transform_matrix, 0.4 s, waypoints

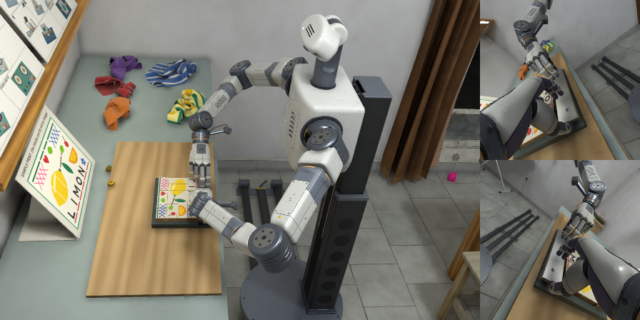R 399 -81 858, 0 25 -97, 0 97 25, 58, tips 15 10 124, 24 83 125, 6 83 126, -10 40 66, -21 39 60. L 401 80 856, 0 -25 -97, 0 97 -25, 59, tips 15 -9 124, 24 -83 126, 6 -84 126, -10 -40 66, -21 -39 59. Base. Camera 471 1316 2029, -11 -79 -61, -99 8 7
right matrix: -1.000 0.004 -0.005 0.399 0.003 0.968 0.251 -0.081 0.006 0.251 -0.968 0.858; gripper: 0.058; thumb: 0.015 0.010 0.124; index: 0.024 0.083 0.125; middle: 0.006 0.083 0.126; ring: -0.010 0.040 0.066; little: -0.021 0.039 0.060
left matrix: -1.000 0.000 0.000 0.401 0.000 0.968 -0.252 0.080 0.000 -0.252 -0.968 0.856; gripper: 0.059; thumb: 0.015 -0.009 0.124; index: 0.024 -0.083 0.126; middle: 0.006 -0.084 0.126; ring: -0.010 -0.040 0.066; little: -0.021 -0.039 0.059
base: 0.000 0.000 0.000

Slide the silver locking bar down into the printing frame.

right matrix: -1.000 -0.011 -0.002 0.399 -0.011 0.967 0.254 -0.078 -0.001 0.254 -0.967 0.853; gripper: 0.043; thumb: 0.016 0.023 0.123; ring: -0.010 0.041 0.065
left matrix: -1.000 0.003 0.004 0.401 0.002 0.967 -0.253 0.077 -0.004 -0.253 -0.967 0.851; gripper: 0.044; thumb: 0.016 -0.024 0.122; middle: 0.006 -0.084 0.125; ring: -0.010 -0.041 0.066
base: 0.000 0.001 0.000
